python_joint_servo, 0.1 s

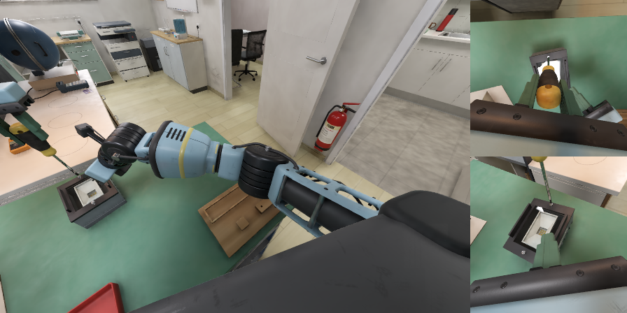R joints 93 -13 -71 60 -120 50 3, 559 271 127, 31 70 -64, 91 -41 -1, 0. L joints 127 37 -95 54 -82 101 22, 621 374 242, -1 0 -100, 10 -99 0, 33. Torso joints 444. Base. Head -18 47. Camera 168 -24 497, 65 -21 -73, -31 -95 0
right.servo_j([1.618, -0.234, -1.240, 1.050, -2.103, 0.868, 0.053])
right.gripper.move(0.000)
left.servo_j([2.223, 0.653, -1.667, 0.934, -1.433, 1.756, 0.384])
left.gripper.move(0.033)
torso.move(0.444)
base.move(0.000, 0.000, 0.000)
head.move(-0.312, 0.816)

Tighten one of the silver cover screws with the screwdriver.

right.servo_j([1.607, -0.235, -1.243, 1.042, -2.101, 0.860, 0.048])
left.servo_j([2.232, 0.644, -1.717, 0.928, -1.402, 1.734, 0.887])
left.gripper.move(0.000)
torso.move(0.447)
head.move(-0.309, 0.817)
